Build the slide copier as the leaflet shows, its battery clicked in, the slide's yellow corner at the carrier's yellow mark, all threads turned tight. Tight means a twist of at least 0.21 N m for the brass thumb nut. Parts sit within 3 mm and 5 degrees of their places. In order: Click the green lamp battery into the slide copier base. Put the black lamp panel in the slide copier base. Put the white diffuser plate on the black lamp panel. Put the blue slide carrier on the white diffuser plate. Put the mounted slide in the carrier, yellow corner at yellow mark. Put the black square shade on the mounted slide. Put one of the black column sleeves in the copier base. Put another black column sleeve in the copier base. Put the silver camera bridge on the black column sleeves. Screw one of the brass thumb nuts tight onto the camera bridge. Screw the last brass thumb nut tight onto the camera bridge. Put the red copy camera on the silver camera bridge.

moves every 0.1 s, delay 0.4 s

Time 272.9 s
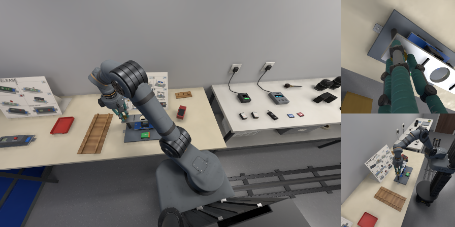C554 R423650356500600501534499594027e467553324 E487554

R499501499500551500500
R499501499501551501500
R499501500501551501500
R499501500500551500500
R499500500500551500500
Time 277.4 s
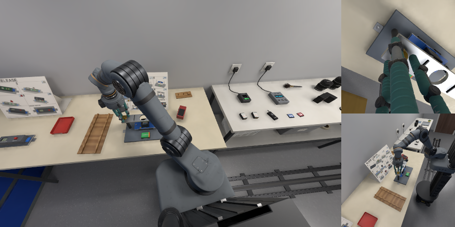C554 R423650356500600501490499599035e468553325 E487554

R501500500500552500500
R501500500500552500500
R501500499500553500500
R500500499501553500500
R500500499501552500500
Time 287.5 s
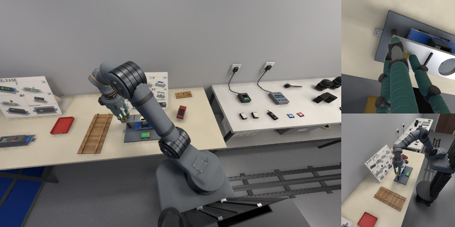C554 R423650356500600500519500598039e467554324 E487554

R500500499500550500500
R500500499500553500500
R500500499500553501500
R500500499500553501500
R500500499500552500500
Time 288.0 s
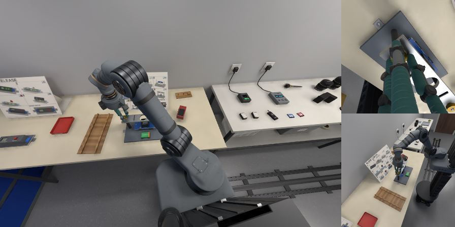C554 R423651356500600501506499600028e467554324 E487554

R500500499500552500500
R500500499501552500500
R500500499501552500500
R499500499500552500500e495501493
R499500499500552500500
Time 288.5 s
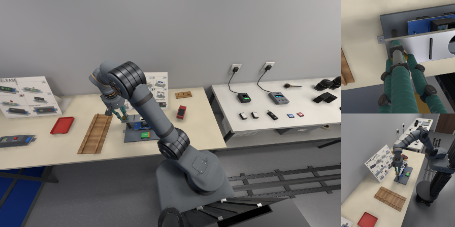C554 R423651356500600500588500548027e466554323 E487554

R499500499501552500500
R499500499501552500500
R499500499501552500500
R499500500501552500500
R499500500501553500500
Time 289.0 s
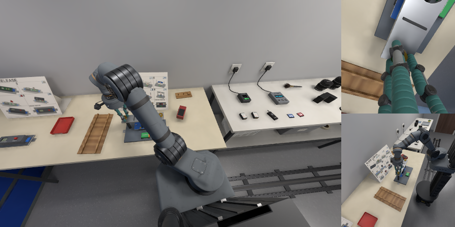C554 R423651356500600500587500451027e464554320 E487554

R499500500501553500500
R499500500501552500500
R499500500501552500500
R500500500501552501500
R500500500501548501500
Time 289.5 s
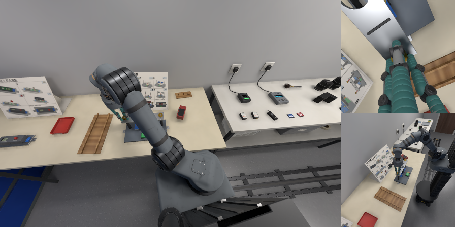C554 R423651356500600500505500400027e462555318 E487554

R500500500500530500500
hold
hold
hold
R500500500500496500511
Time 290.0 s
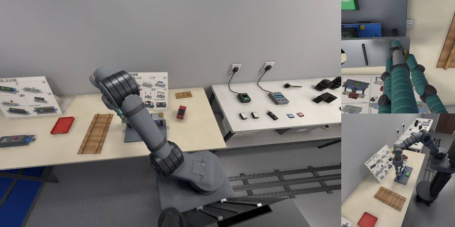C554 R423651356499600501423500436027e461556316 E487554

R500500500500489500500
R500500500500473500500
R500500500500457500500
R500500500499450499500
R500500500499449499500
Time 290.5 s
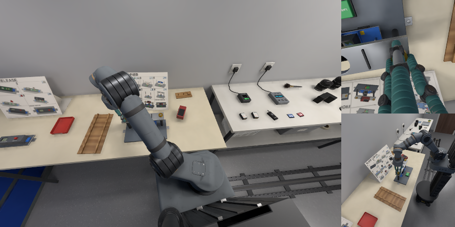C554 R423651356499600501424500435031e461556316 E487554

R500500500500449500500
R500500500500449501500
R500500500499449500500
R500500501499448500500
R500500501499449500500
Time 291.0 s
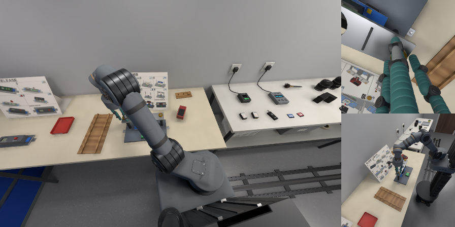C554 R423651356500600500498500400039e462555318 E487554

R501500499500449500500
R500500499500449500500
R500500500499449500500
R500500501499449500500
R500500501499449500500
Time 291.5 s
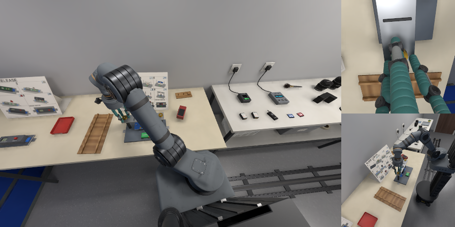C554 R423651356500600500582500443039e464554320 E487554

R500500500500449500500
R500500500500449500500
R500500500499449499500e501501501
R500500500499449499500
R500500500499449500500
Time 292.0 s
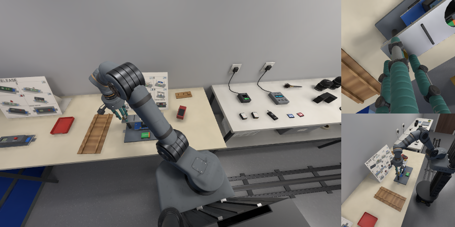C554 R423651356500600500593500538039e466553323 E487554

R500500500500448500484
R501500500500448500500
R500500500499456500500
R500500500499493500500
R500501500500533500500
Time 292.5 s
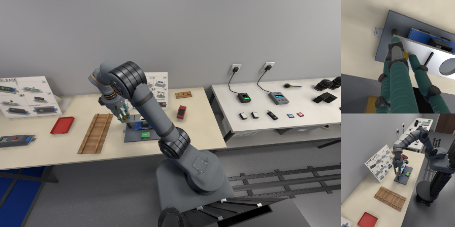C554 R423651356500600500519500598039e467553324 E487554

R500501500501550500500
R500501500500552500500
R500501500500552500500
R500501500500553500500
R500501500500553500500
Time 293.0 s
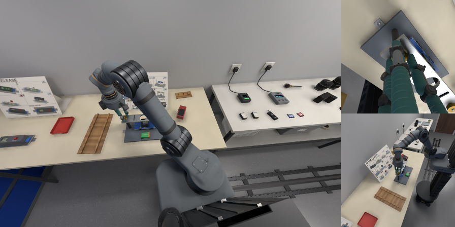C554 R423651356500600500507500600028e467554324 E487554

R501501500501552500500
R501501500501552500500
R501501500500552500500
R501501500500552500500
R501501499501552500500
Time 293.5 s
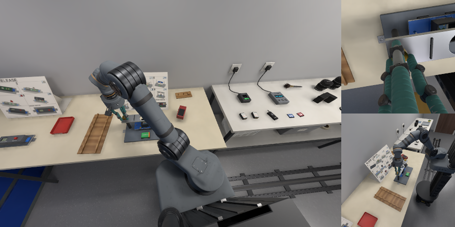C554 R423651356500600500588500547027e466554323 E487554

R501501499501552500500
R500501499500552500500e495503493
R500501499500552500500
R500501499500552500500
R500501499500553500500
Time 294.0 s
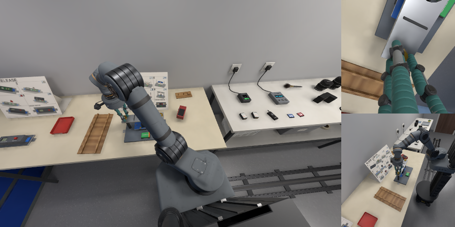C554 R423651356499600500587501451027e464554320 E487554

R500501499500552500500
R500501499500552500500
R500501499500552500500
R499501499500552500500
R499501499500549500500
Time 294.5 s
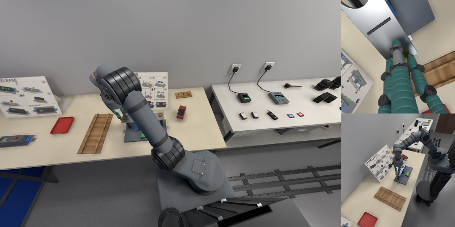C554 R423651357499600500505500400027e462555318 E487554

R499501499500530500500
R499501499500510500500
hold
hold
R499501499500495500511
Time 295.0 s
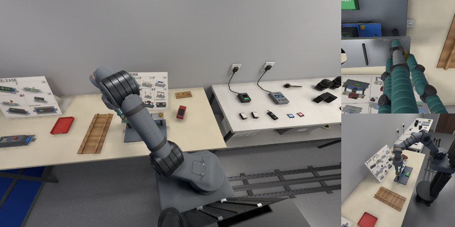C554 R423651357499600501423500437027e461556316 E487554

R499501499500488500500
R499501499500472500500
R499501499499456499500
R499500499499449499500
R500500501500448500500
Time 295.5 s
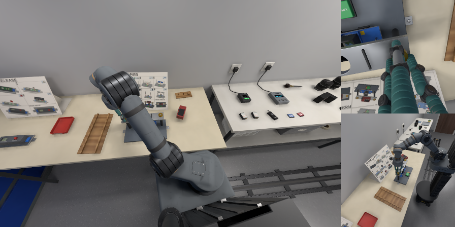C554 R423651357499600501423500436027e461556316 E487554

R501500501500449501500
R500499500500449500500
R500500500499449500500
R500500500499449500500
R500500500499449500500
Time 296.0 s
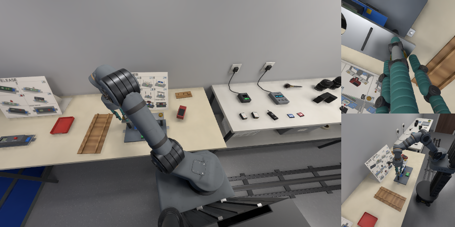C554 R423651356500600501498501400039e463555318 E487554

R500500500500449500500
R500500500500449500500
R500500500499449500500
R500500501499449500500
R500500501499448500500
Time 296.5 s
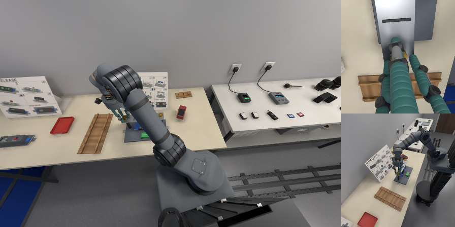C554 R423651356500600500582500443039e464554320 E487554

R500500500499448500500
R500500500500449500500
R500500500500449500500e501499501
R500500500499449499500
R500500500499449499500
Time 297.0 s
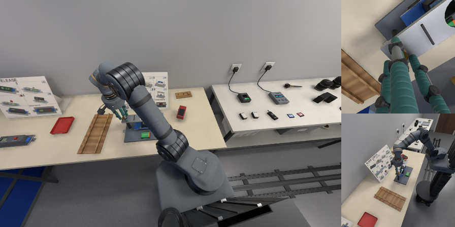C554 R423651356500600500592500538039e466554323 E487554

R500500500500449500500
R500500500500449500500
R500500500499452500500
R500500500499471500500
R500500500500491500500
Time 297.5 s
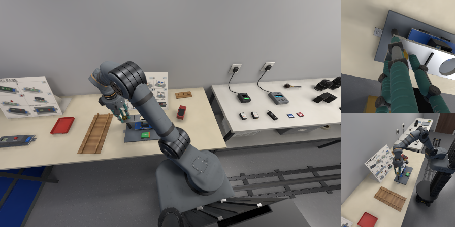C554 R423651356500600501519499598039e467554324 E487554

R500500500500499500500
hold
hold
R500500500500504500484
R500500500500511500500
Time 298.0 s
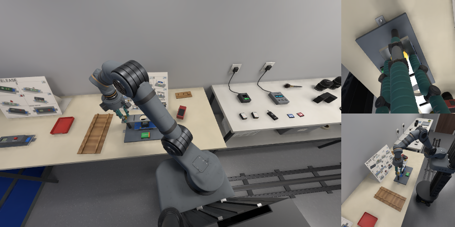C554 R423651356500600501464499593039e468554325 E487554

R500500500500526500500
R500500500500540500500
R500500500501546500500
R500500500501548500500
R500500500500547500500
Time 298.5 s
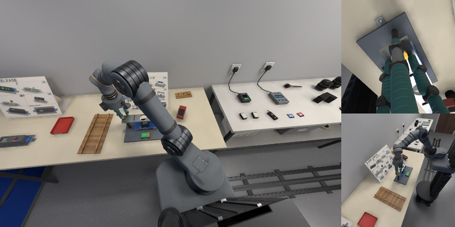C554 R423651356500600500477500597028e468554325 E487554

R500500500500547501500
R500500500501548501500
R500500500500548500500
R500500500500547500500
R500500500501547500500
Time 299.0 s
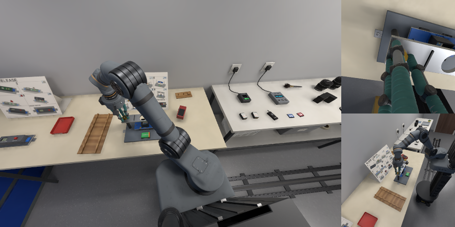C554 R423651356500600500561500580027e466554324 E487554

R500500500501548500500
R500500500500548500500e495502493
R500500500500547500500
R500500499501546500490
R500500499501539500500
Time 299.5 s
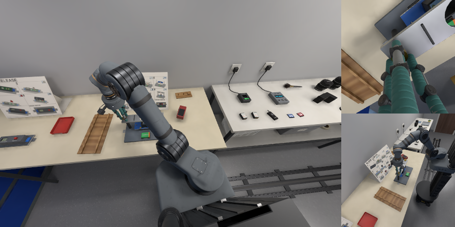C554 R423651356500600500600500500027e465554322 E487554

R500500499500532500500
R500500499500528500500
R500500499500527500500
R500500499500528500500
R500500499500528500500
